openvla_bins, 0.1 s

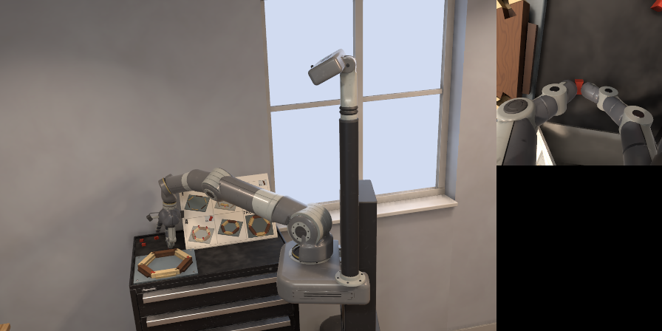R -355 351 2207, -5 95 31, -36 -31 88, 4, tips 0 -15 176, 30 125 157, 0 12 178, -30 125 156. Base. Camera 1007, -7 -95 -30

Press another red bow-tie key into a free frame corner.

133 127 128 130 122 120 6 128 128 128 128 128 128 128 128 128 128 128 128 128 128 128
